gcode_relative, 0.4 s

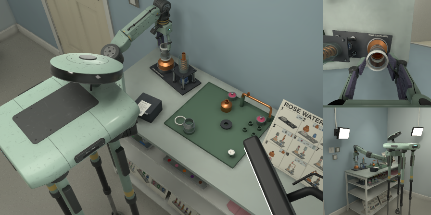R 755 310 184, 0 0 -100, -1 100 0, 56. Base. Camera -257 -909 1442, 41 53 -75, 74 -67 -7

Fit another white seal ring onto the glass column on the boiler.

G91 G1 X0.4 Y-0.4 Z-8.3 A0.0 B0.0 C0.0 S47.5
